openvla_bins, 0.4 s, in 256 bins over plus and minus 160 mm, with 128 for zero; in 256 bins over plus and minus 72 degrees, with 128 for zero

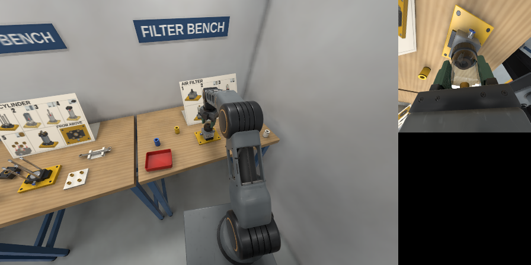R 57 -60 799, 0 69 72, 81 42 -40, 50. Camera 659, 0 -69 -72

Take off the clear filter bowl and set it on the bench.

127 128 128 128 123 123 110
